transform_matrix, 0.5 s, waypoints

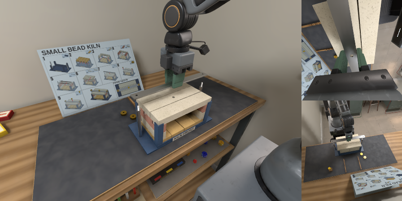R 422 77 200, 1 0 -100, -100 1 -1, 28. Base. Camera 109 361 410, 70 -43 -57, -53 -85 -1
matrix: -0.007 -1.000 0.008 0.422 -1.000 0.007 0.003 0.077 -0.003 -0.008 -1.000 0.200; gripper: 0.028
base: 0.000 0.000 0.000

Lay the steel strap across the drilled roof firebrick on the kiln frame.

matrix: -0.008 -1.000 0.003 0.416 -1.000 0.008 0.003 0.078 -0.003 -0.003 -1.000 0.181; gripper: 0.013
